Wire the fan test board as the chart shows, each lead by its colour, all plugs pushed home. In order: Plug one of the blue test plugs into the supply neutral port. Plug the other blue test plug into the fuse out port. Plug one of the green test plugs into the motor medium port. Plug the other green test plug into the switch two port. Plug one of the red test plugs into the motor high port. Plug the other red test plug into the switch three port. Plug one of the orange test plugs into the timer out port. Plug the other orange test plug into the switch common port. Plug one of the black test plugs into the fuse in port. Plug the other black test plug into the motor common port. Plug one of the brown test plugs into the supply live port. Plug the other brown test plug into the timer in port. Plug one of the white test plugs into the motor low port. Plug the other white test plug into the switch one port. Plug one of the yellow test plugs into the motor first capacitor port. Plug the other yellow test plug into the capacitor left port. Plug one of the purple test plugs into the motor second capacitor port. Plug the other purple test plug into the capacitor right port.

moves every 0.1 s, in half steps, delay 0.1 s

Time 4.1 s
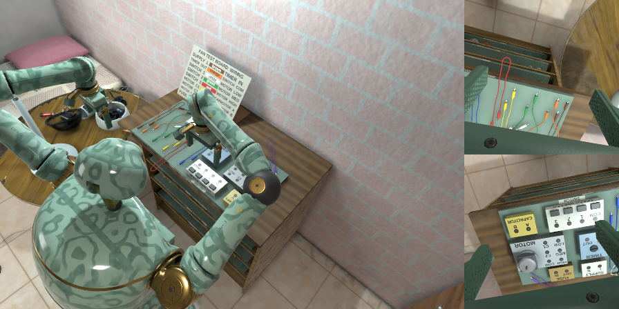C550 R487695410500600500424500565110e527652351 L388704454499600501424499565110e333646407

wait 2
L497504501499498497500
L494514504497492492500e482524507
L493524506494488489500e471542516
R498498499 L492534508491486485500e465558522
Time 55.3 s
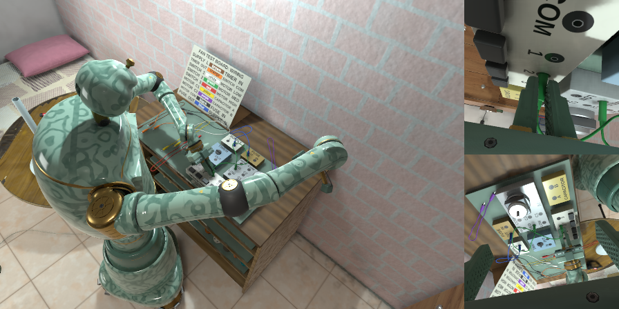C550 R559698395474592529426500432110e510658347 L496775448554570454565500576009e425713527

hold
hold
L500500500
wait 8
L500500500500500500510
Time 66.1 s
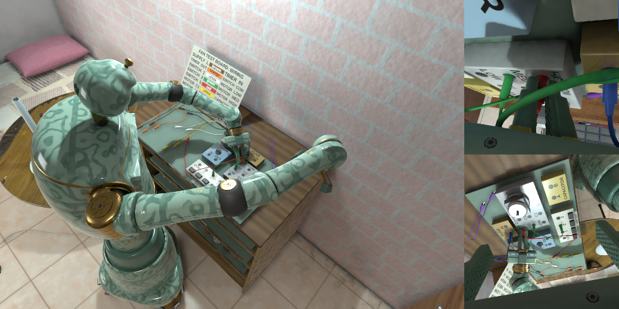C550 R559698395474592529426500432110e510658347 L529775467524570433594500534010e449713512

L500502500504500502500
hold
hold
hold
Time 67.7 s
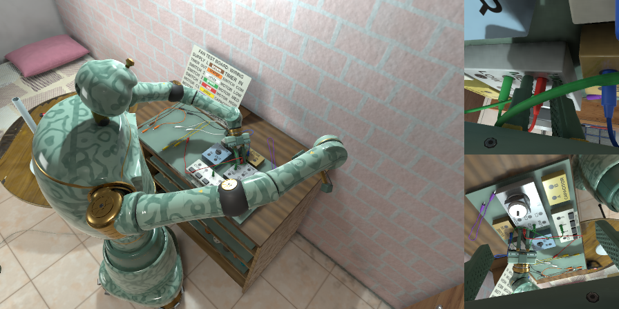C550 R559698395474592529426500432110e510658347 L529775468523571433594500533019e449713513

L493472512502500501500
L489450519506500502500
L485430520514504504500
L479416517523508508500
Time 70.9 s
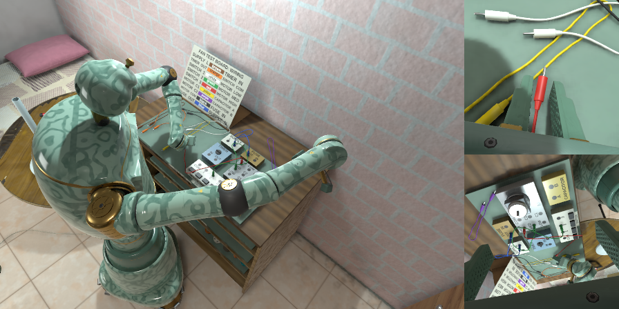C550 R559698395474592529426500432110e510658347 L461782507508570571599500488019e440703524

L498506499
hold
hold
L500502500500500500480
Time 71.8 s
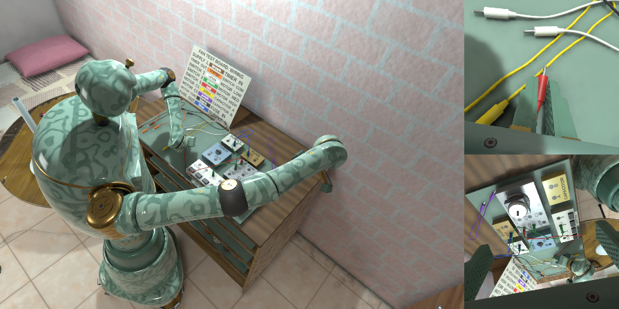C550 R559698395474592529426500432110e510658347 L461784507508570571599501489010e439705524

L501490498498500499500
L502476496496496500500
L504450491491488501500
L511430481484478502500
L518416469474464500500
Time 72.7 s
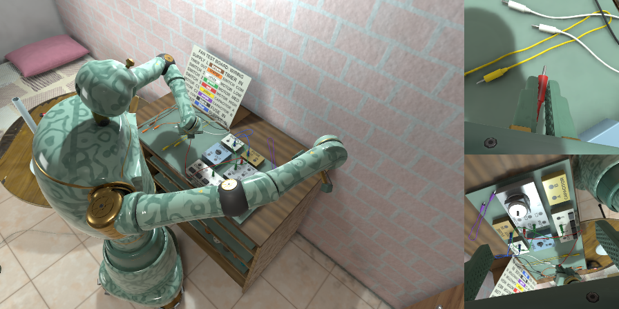C550 R559698395474592529426500432110e510658347 L467762498489586550598500522010e440689528

L548438423458442482500
L548454418460442476500
L546472418464442473500
L547488416465442470500
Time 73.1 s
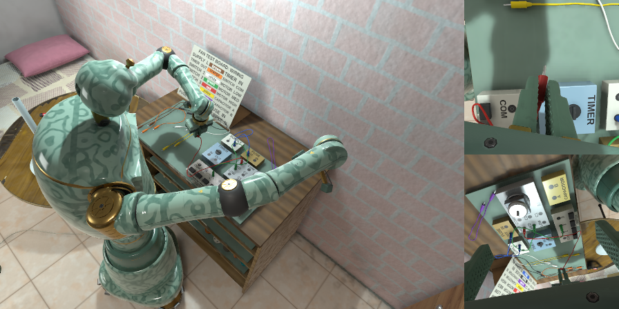C550 R559698395474592529426500432110e510658347 L477749482488598517581500559010e441682528

L549496417469442465500
L548500418473442462500
L548500418476442459500
L549500421479442458500
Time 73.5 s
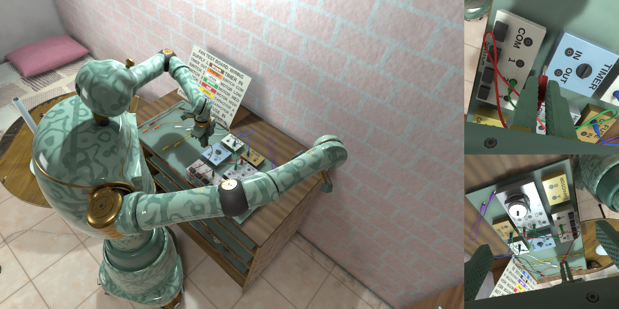C550 R559698395474592529426500432110e510658347 L487748465509600496550499587010e443685527

L550500424484442456500
L548502429490444457500
L544508434495444456500
L536526446498448458500
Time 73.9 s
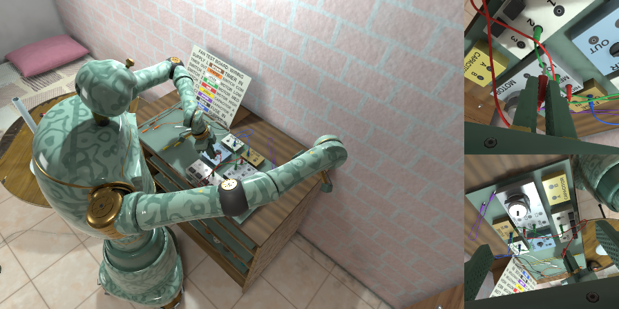C550 R559698395474592529426500432110e510658347 L497749451540592496512499599010e452690520

L526544459501452461500e548570425
L516560474502458466500
L510568482504466471500
L503566488504476480500
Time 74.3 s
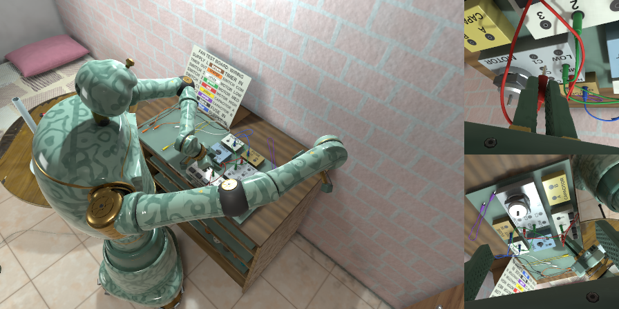C550 R559698395474592529426500432110e510658347 L503757442561578514477500597010e462703505

L501554494503486488500
L499538497502494494500
L498522499
L498510499
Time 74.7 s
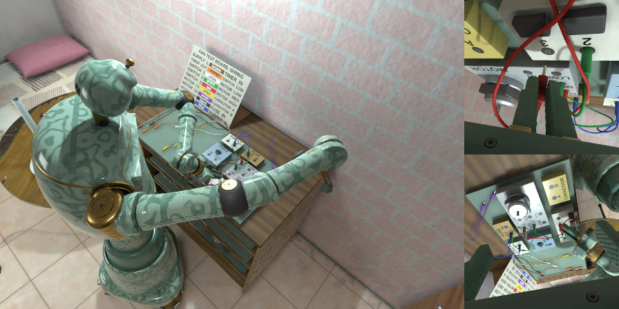C550 R559698395474592529426500432110e510658347 L504768441567571524466501594010e462714497

hold
L498500499
hold
hold
L498504499
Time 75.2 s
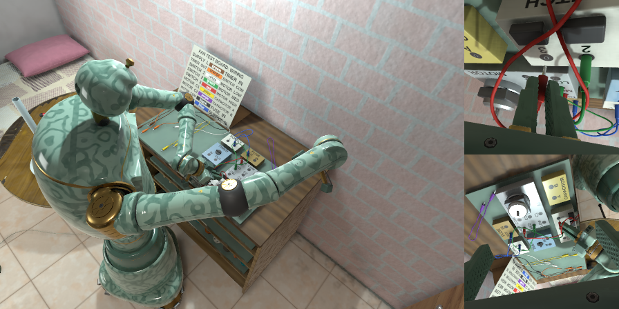C550 R559698395474592529426500432110e510658347 L504769441567571524466501594010e461715497

L498508499e503498499
L498510499
L498510499
L498512499
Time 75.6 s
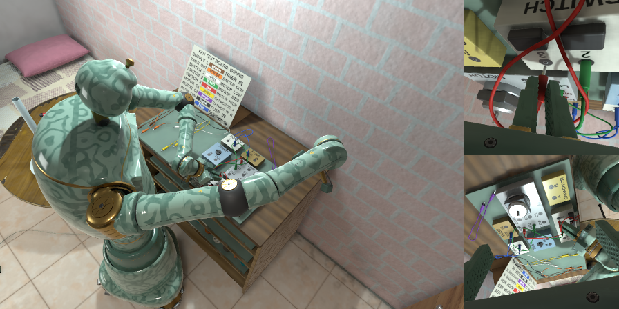C550 R559698395474592529426500432110e510658347 L504771441567571524466501594010e462715497

L498512499
L498512499
L498512499
L498514499
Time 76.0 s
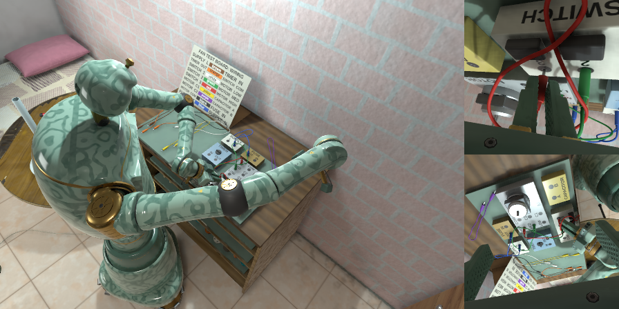C550 R559698395474592529426500432110e510658347 L504773441567570524466501594010e461716496

L498514499
L498518499
L498522499
L498524499
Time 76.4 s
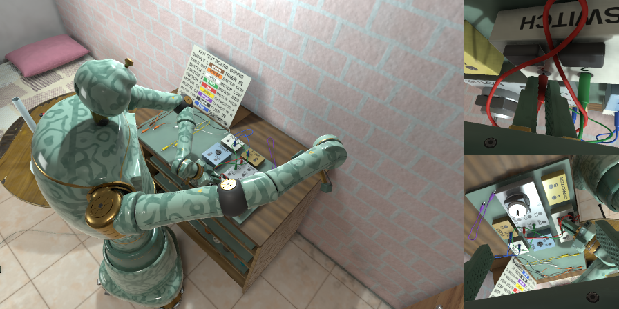C550 R559698395474592529426500432110e510658347 L504774441568569524466500594010e461717496

L498524499
L498524499
L500500500499500502500
L498498499498500506500
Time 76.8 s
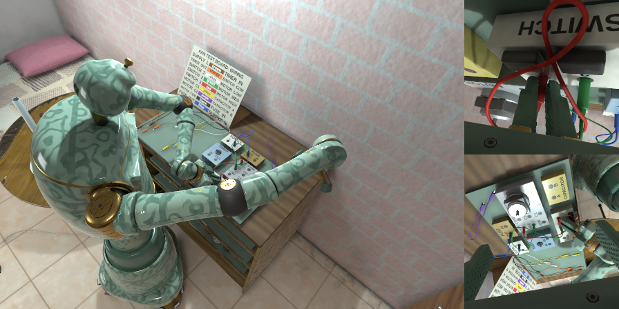C550 R559698395474592529426500432110e510658347 L504776441569568525466500594010e460718495

hold
hold
hold
hold
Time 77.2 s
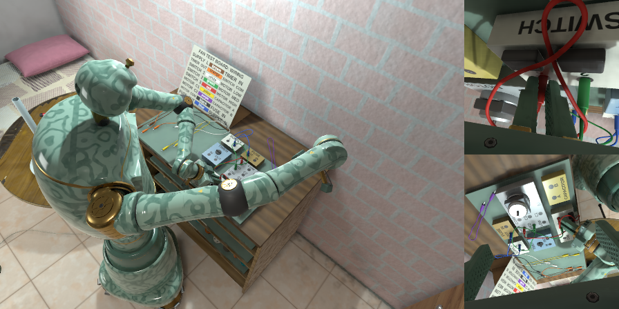C550 R559698395474592529426500432110e510658347 L504776441567570524466500594010e460718496

L498498499497500501510
hold
hold
hold
L498498499
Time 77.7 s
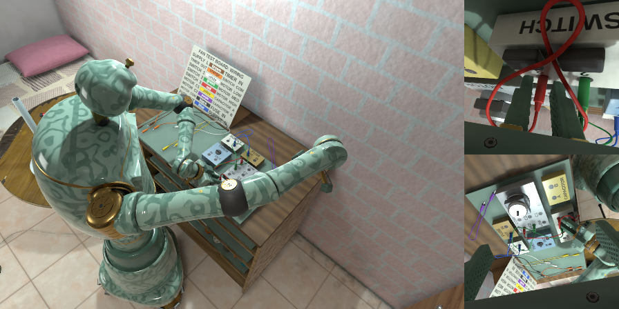C550 R559698395474592529426500432110e510658347 L504775441567571523466501594020e460717496

L493490497
L486476496
L480456496500500504500e504490506
L477438499497498512500e506480511
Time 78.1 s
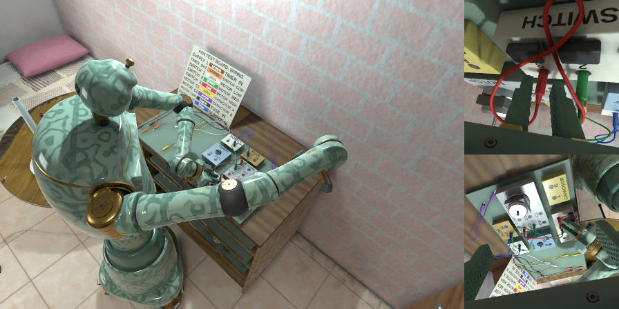C550 R559698395474592529426500432110e510658347 L502772440567571523466501594020e460718496

L477420503493494521500e510464517
L477414514490490528500e510450526
L472428529486490533500e503442538
L468448543484490537500e488446554
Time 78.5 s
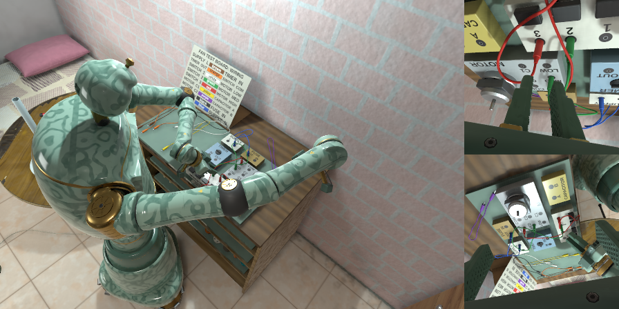C550 R559698395474592529426500432110e510658347 L497756442554582521462501592020e462711500

L466472559484488537500e466462564
L462488573484488537500
L448498584482488536500
L436500592482490536500
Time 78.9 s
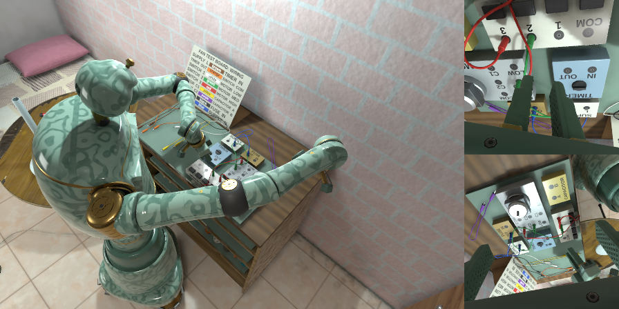C550 R559698395474592529426500432110e510658347 L490751455529595514454501589020e455702513

L425504598481490533500
L418510600481490533500
L410518598481490533500
L403522593481490533500
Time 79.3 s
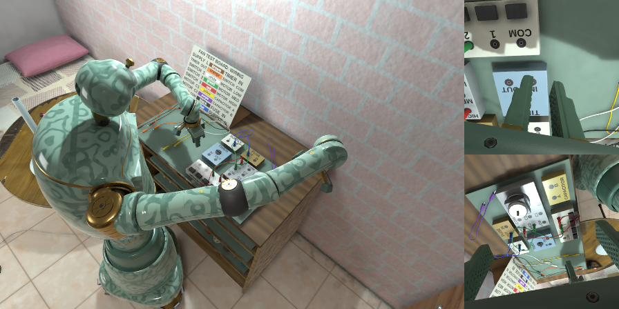C550 R559698395474592529426500432110e510658347 L474752475505600501447501585020e432698530

L398526589482488531500
L395528583480490531500
L391528577480490531500
L387528569478490530500
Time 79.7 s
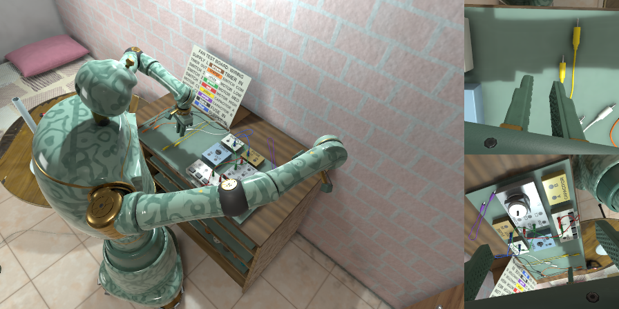C550 R559698395474592529426500432110e510658347 L452758492484598486441501581020e405691537

L391528562478490530500
L398526561478490530500
L403524563477490529500
L411524566477490527500
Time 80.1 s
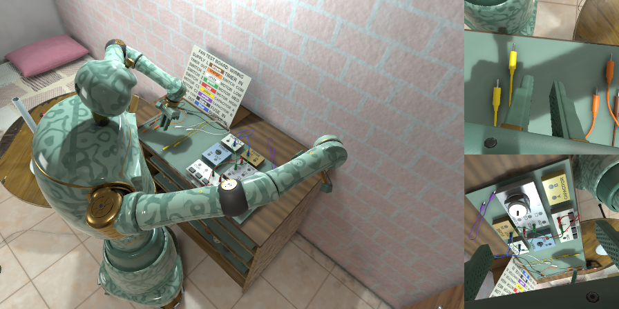C550 R559698395474592529426500432110e510658347 L430763505466589469434501575020e388683537

L418526569477492527500
L427532564477492527500
L442540553479492524500
L459544539481492520500
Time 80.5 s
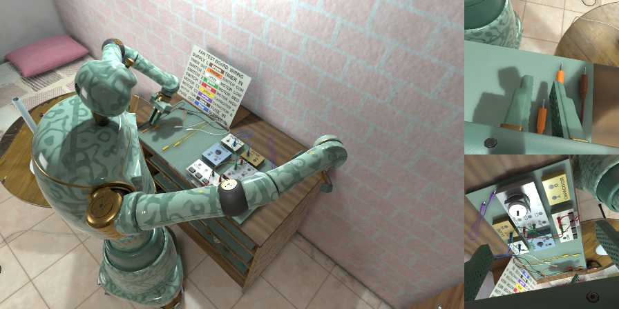C550 R559698395474592529426500432110e510658347 L414769519453574452429501570020e386682537

L477538523486496513500
L490528509492498509500
L497514501
L498504499
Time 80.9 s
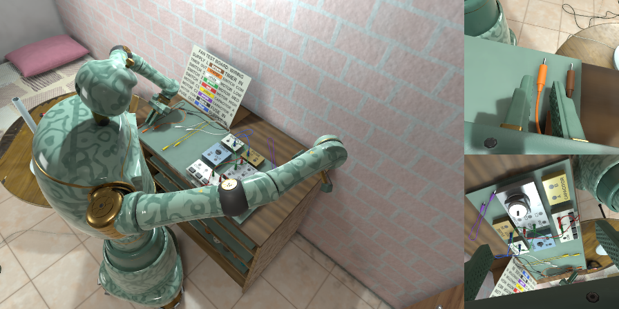C550 R559698395474592529426500432110e510658347 L410776524449564443426501568020e391689537

hold
hold
L494504493
L488510486
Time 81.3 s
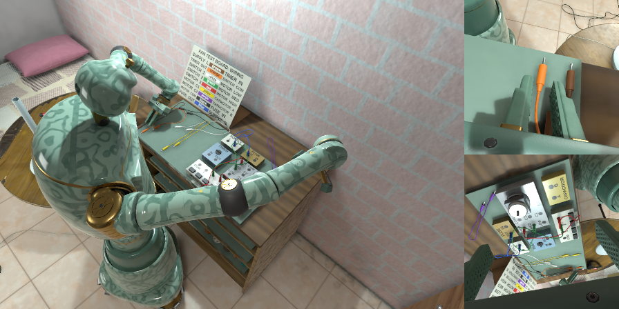C550 R559698395474592529426500432110e510658347 L410777523449565444426501568020e392690537

L479516478
L475520476502500501500
L480522481
L490522489
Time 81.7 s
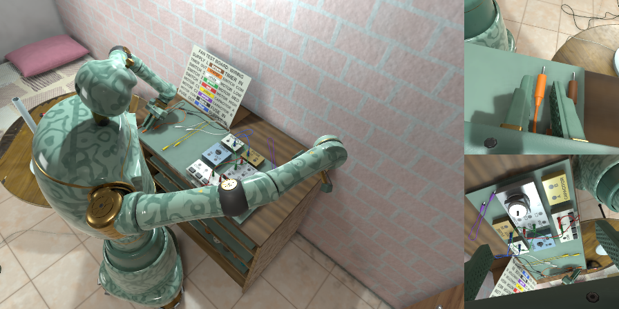C550 R559698395474592529426500432110e510658347 L405780519448565444427500568020e391689537

L496518494
L499512497
hold
hold
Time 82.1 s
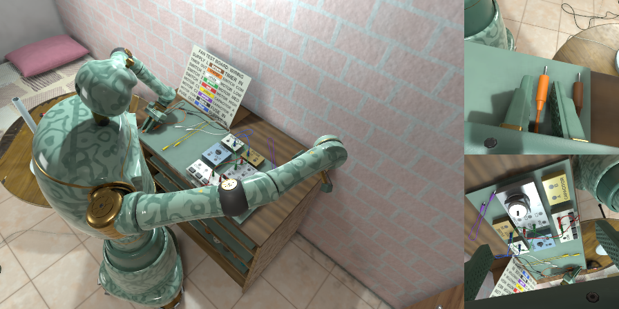C550 R559698395474592529426500432110e510658347 L405784518448565444427500568020e392691537

L500500500500500500480
hold
hold
hold
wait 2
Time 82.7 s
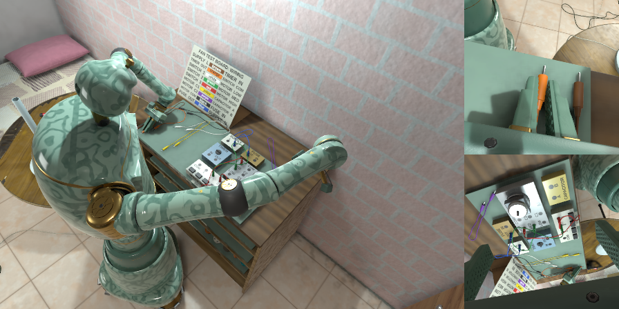C550 R559698395474592529426500432110e510658347 L405784518448565444427500568009e392692537

hold
L500488500
L503474499503500497500
L509450495508502492500
L521430487512502488500
L537424479519504482500
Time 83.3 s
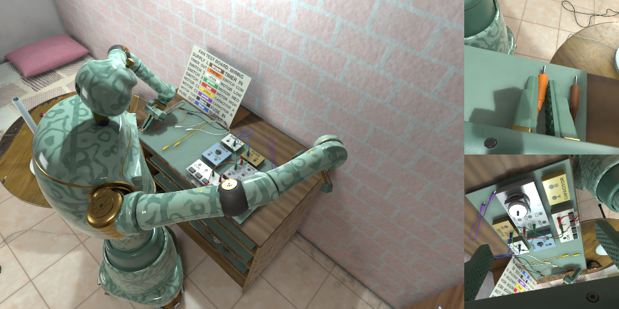C550 R559698395474592529426500432110e510658347 L406778518449567446427500568009e389687537

L557428470525504478500
L576444459527506472500
L592460453528506471500
L605470454528506471500
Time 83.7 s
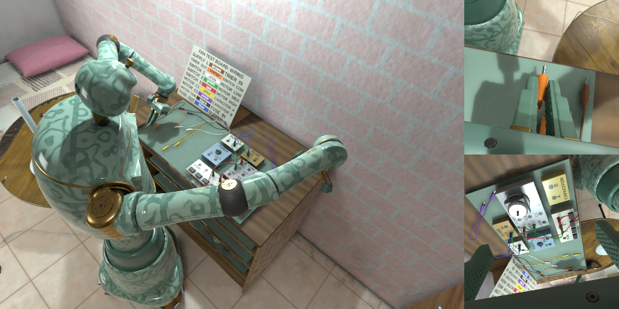C550 R559698395474592529426500432110e510658347 L417764512460583461429499571009e382677536

R500500500 L612472457528506471500
L617474457529506469500
L620472458529506467500
L622472454528506466500e587544505
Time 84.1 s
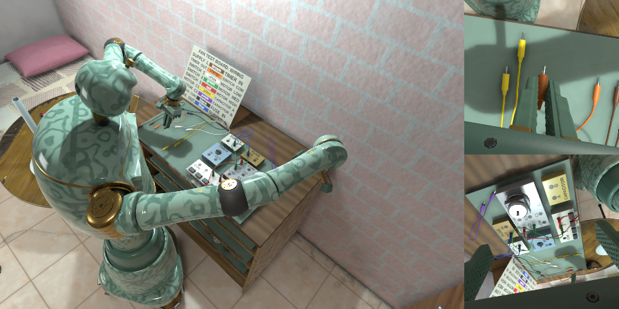C550 R559698395474592529426500432110e510658347 L440759503477595481433498574009e389682537

L621470447527506468500e603546499
L618468444527506468500e616542489
L614470438528506466500e623542477
L610474436528506466500e623538468
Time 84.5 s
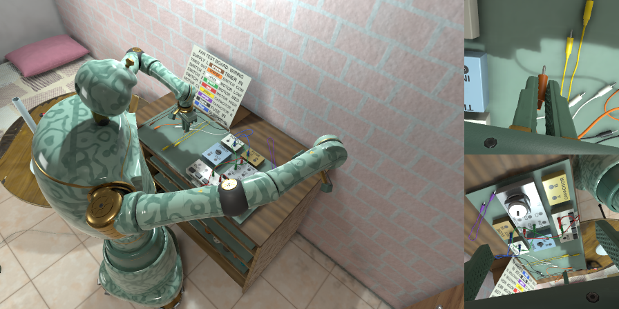C550 R559698395474592529426500432110e510658347 L465753493499600502436498577009e410692537

L605478434528506466500
L598488433528506464500
L588498438527506464500
L563518451525506467500
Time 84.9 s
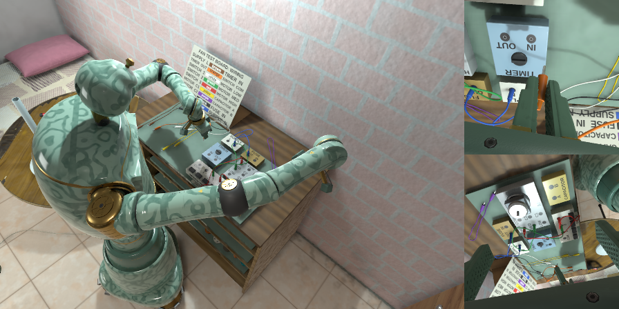C550 R559698395474592529426500432110e510658347 L487748479524595522439497579009e436699528

L537540466523506471500
L516560478520506474500
L503572488517506477500
L500570496511504485500
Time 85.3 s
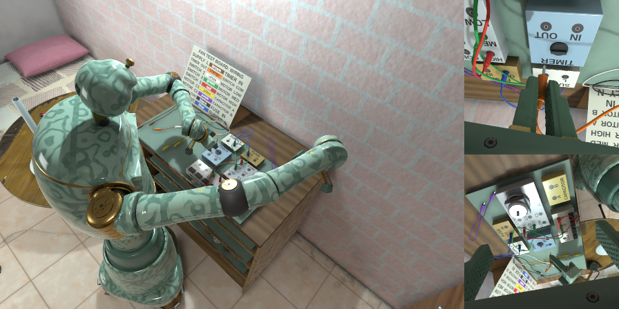C550 R559698395474592529426500432110e510658347 L498755471545582535442497581009e446708518

L498560499506502492500
L497542501
L497524501
L497510501
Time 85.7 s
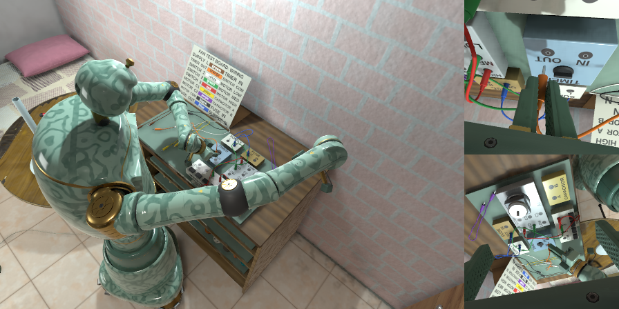C550 R559698395474592529426500432110e510658347 L498767470552576538443498582009e444716515

L497504501
hold
hold
hold
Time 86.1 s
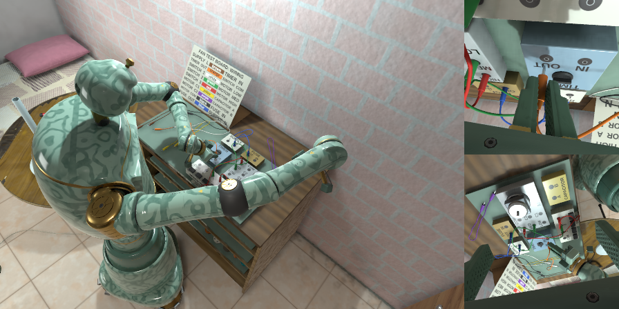C550 R559698395474592529426500432110e510658347 L498768471552577538443497582009e443716515

L497504501
L497508501
L497512501
L497512501
L498512499
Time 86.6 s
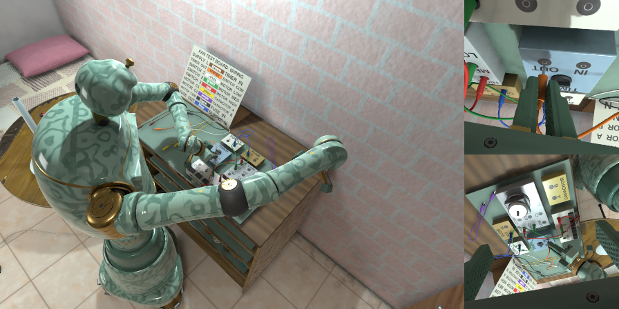C550 R559698395474592529426500432110e510658347 L498770471552577538443497582009e443717515

L498510499
L498512499
L497514501
L498514499
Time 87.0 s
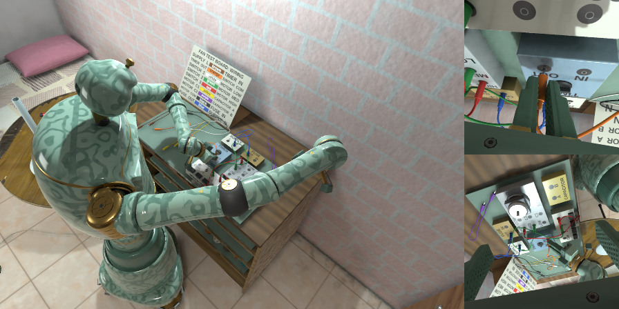C550 R559698395474592529426500432110e510658347 L498772471552576538443498582009e443718515

L498514499
L498516499
L497518501499500502500
L497518501
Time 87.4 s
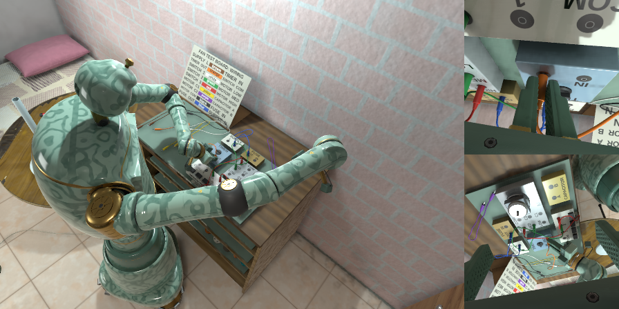C550 R559698395474592529426500432110e510658347 L498774471552576539443497582009e442719514

L496522500
L496524500
L500500500498500504500
hold
